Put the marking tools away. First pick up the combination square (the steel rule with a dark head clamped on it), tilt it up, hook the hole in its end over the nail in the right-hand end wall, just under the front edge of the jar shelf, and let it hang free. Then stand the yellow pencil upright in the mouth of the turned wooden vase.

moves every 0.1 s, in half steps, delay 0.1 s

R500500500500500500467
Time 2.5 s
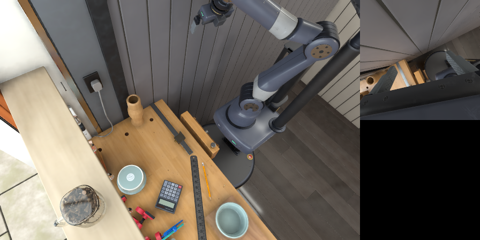C561 R533639434486591539590495544110e619612392

R493508492499504503500
R483518480494508506500
R470536465488516512500
R454554451484524519500
R445570442477528523500
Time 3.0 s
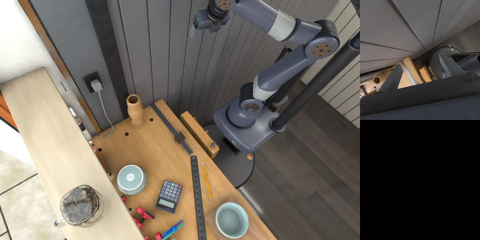C561 R528645428483592535594504535078e619612393

R442580442470528525500
R441586444464528526500
R442586446463528527500
R447582450462526525500
R448580452460524526500
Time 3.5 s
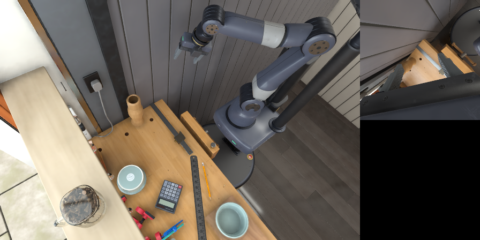C561 R513667413469594514595531504077e616611395

R452574454460524526500
R455570452460524526500
R458566453460526526500
R462562453459526525500
R467558452461528524500
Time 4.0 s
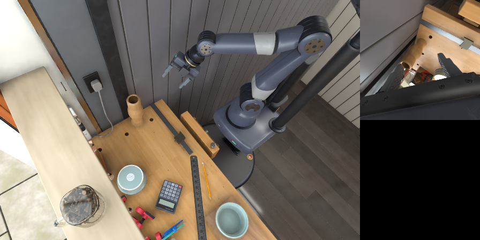C561 R501686400448585491582547468077e612610396

R473556451462530523500
R480554451464532522500
R485552451465536519500
R491552454467540515500
R498552454468540512500
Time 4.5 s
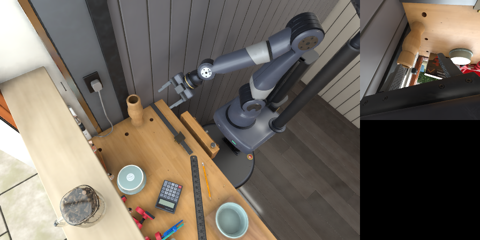C561 R496701387429569485557543430077e605610398

R507548456471540510500
R511544461475540505500
R513542464480540502500
R516540465482544501500
R521542462480548502500
